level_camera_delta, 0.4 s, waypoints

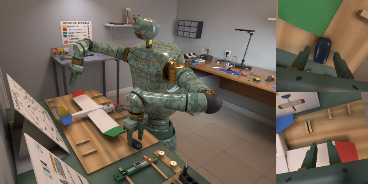R -376 409 1039, -28 94 -19, -58 0 81, 24. L 10 533 690, 0 100 0, 70 0 71, 56. Base. Camera 569, 2 39 92, 100 -4 0

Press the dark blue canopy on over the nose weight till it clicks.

R500500500 L499512501500500500460
